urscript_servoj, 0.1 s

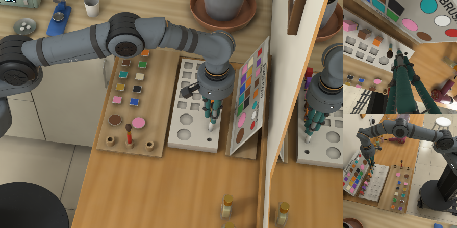R joints 5 13 67 45 -23 79 -87, 705 -171 104, 2 -1 -100, 72 -69 2, 16. Torso joints 793. Base. Camera 237 -1028 1477, 21 54 -82, 94 -35 1
servoj([0.0805, 0.2303, 1.1625, 0.7882, -0.3964, 1.3808, -1.5107])
rq_move(222)
set_torso([0.793])
set_base([0.000, 0.000, 0.0000])

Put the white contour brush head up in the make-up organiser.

servoj([0.0782, 0.2338, 1.1610, 0.7944, -0.3935, 1.3742, -1.5096])
rq_move(200)
set_base([0.000, 0.000, -0.0005])
